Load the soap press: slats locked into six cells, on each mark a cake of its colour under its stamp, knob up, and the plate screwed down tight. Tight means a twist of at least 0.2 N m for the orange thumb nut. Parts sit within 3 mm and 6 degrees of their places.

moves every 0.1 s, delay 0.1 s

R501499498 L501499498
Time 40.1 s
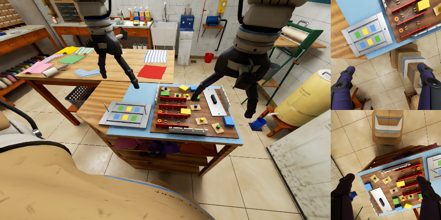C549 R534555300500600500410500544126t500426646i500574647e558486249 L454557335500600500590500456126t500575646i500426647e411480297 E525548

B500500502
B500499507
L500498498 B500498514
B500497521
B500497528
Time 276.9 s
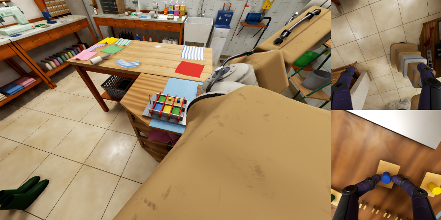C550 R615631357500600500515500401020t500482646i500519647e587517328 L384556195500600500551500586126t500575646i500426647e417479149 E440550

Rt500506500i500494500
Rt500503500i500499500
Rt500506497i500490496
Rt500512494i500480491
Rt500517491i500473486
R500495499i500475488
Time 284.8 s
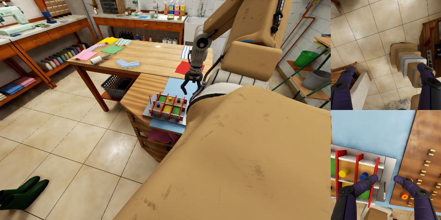C550 R537612375500600499599500489032t500476645i500524646e558499344 L385556195500600500551500586126t500575646i500426647e418479149 E440550

R553499513501501500500
R553499513
R553498513500501500500
R553498513500502499500
R554498513501502499500
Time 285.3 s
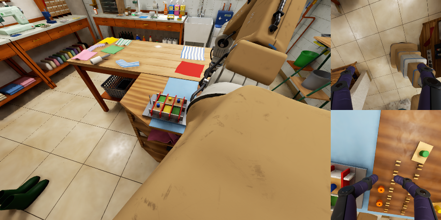C550 R565612382499600499599501487032t500476645i500524646e564500341 L385556195500600500551500586126t500575646i500426647e417479149 E440550

R553499513
R553499513501501500500
R544505511
R532513507
R517517503501501499500
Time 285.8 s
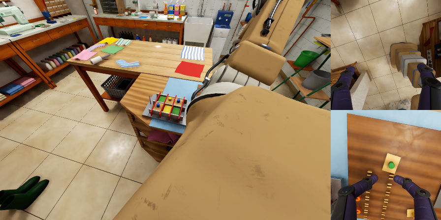C550 R591615389499600499599501485032t500476645i500524646e569511343 L384556195500600500551500586126t500575646i500426647e417479149 E440550

R507516501
R502509499
R500503498
hold
hold
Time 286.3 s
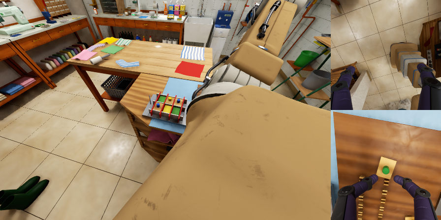C550 R593619389500600500599500484032t500476645i500524646e570515344 L384556195500600500551500586126t500575646i500426647e417479149 E440550

R500504499
R499511500500499500500
R499519500
R500522499
R500520498
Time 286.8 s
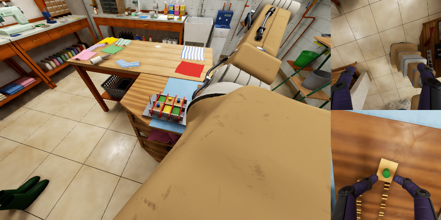C550 R592626390500600500599500485032t500476645i500524646e570518346 L384556195500600500551500586126t500575646i500426647e417479149 E440550

R500513499
R500505499
hold
hold
Rt500504500i500495500
hold
